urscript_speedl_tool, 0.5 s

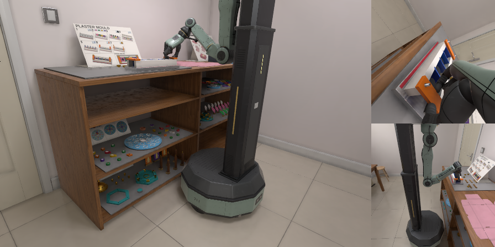R -108 96 1534, -29 90 31, -71 1 -70, 15, tips 23 32 129, 23 79 129, 8 54 76, -14 52 67. Base. Camera 1045, 1 35 94, 100 -2 0

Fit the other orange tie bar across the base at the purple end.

speedl(in_tool([-0.003, 0.001, -0.005, 0.00, 0.00, 0.00]), a=5)
rq_move(221)
set_thumb([0.000, -0.013, 0.004])
set_index([-0.002, 0.015, 0.001])
set_middle([0.000, 0.000, 0.000])
set_ring([0.000, 0.000, 0.000])
set_base([0.000, 0.000, 0.000])
